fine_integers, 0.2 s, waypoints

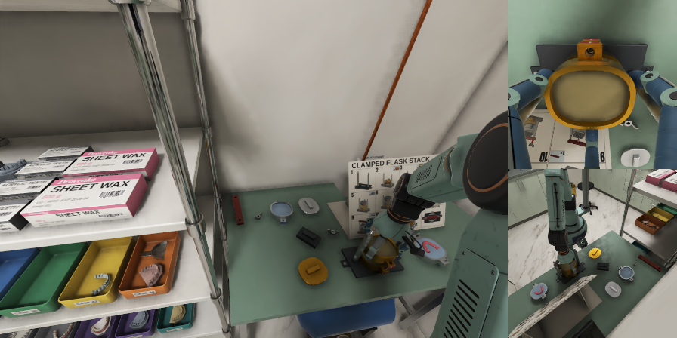R 343 -267 81, 0 0 -100, 52 85 0, 96, tips 0 -59 147, 47 27 147, -48 27 147. Base. Camera 59 196 663, 79 -13 -60, -16 -99 0
34335,-26693,8080,8483,30246,-73,9631,0,-5880,14709,4741,2700,14669,-4812,2686,14675,0,0,0

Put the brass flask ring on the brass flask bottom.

34505,-26608,7692,8347,30279,-206,8141,0,-3478,14527,1363,943,13963,-1388,808,13876,6,-4,-1
